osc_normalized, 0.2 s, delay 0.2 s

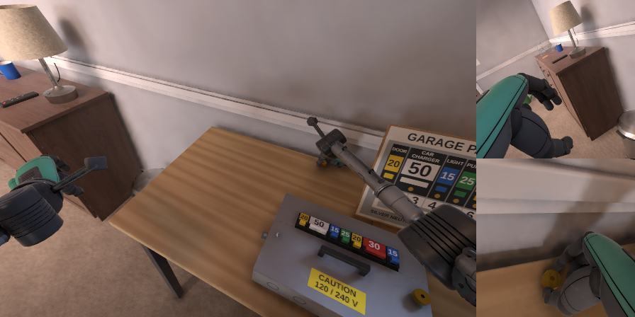R 680 -367 17, 28 11 -95, 37 -93 1, 12, tips 14 27 124, 15 63 125, 7 44 69, -9 40 61, -20 39 55. L 467 359 196, 52 17 -84, -57 -66 -48, 48, tips 15 -15 124, 24 -78 125, 6 -78 125, -10 -40 66, -21 -39 60. Base. Camera 122 -5 553, 74 -5 -67, -6 -100 0

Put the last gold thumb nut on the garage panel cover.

[-0.060, 0.051, 0.086, -0.024, -0.047, 0.104, 1.00, 0.000, 0.000, 0.000, 0.000, 0.000, 0.000, 0.001, 0.001, -0.015, -0.005, 0.005, -0.007, -0.002, 0.003, -0.007, 0.000, 0.000, 0.000, 0.000, 0.000, 0.000, 0.00, 0.000, 0.000, 0.000, 0.000, 0.000, 0.000, 0.000, 0.000, 0.000, 0.000, 0.000, 0.000, 0.000, 0.000, 0.000, 0.000, 0.000, 0.000]
